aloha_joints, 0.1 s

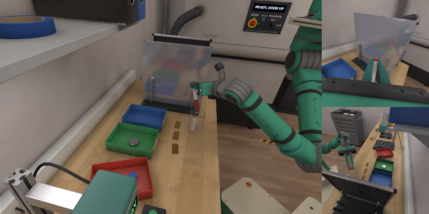R joints -141 55 65 120 -111 -73 38, 287 434 215, 91 -17 -37, -18 -98 0, 16. Camera -270 986 588, 70 -46 -55, -53 -85 4
[-2.458, 0.957, 1.137, 2.098, -1.945, -1.267, 0.670, 0.12]

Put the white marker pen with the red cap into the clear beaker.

[-2.463, 0.954, 1.139, 2.101, -1.950, -1.281, 0.678, 0.00]
